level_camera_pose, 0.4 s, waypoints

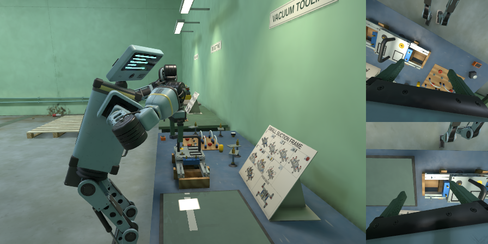R -33 278 1025, 0 100 1, -32 -1 95, 110. L -76 191 1410, 0 100 0, -32 0 95, 110. Base. Camera 529, 0 20 98, 100 1 0
R492570506500600501468499595110 L481548602500600500468500595110 B500500500

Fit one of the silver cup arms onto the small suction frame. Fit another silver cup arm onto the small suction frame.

R492569507500600500468500595110 L481548603500600500468500595110 B585535388
